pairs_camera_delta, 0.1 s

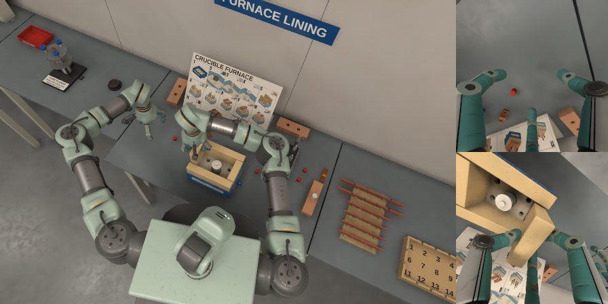R -124 -24 1109, -1 36 93, -91 -40 14, 34, tips 0 -28 146, 20 13 146, -20 12 145. L -338 -112 1237, -5 44 89, -90 -40 15, 94, tips 0 55 147, 48 -28 147, -48 -27 147. Base. Camera 1953, 6 -45 -89

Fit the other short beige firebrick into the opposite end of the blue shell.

R: position x=-1 y=+2 z=+4 rotation rx=-1.0 ry=-0.4 rz=+0.1 grip=-15 thumb thumb_x=+0 thumb_y=+19 thumb_z=-8 index index_x=-8 index_y=-13 index_z=-5 middle middle_x=+7 middle_y=-11 middle_z=-5 | L: position x=+0 y=+0 z=+0 rotation rx=+0.0 ry=-0.1 rz=+0.0 grip=+1 thumb thumb_x=+0 thumb_y=+0 thumb_z=+0 index index_x=+1 index_y=+0 index_z=+0 middle middle_x=+0 middle_y=+0 middle_z=+0 | base forward=+0 left=+0 turn_left=+0.0
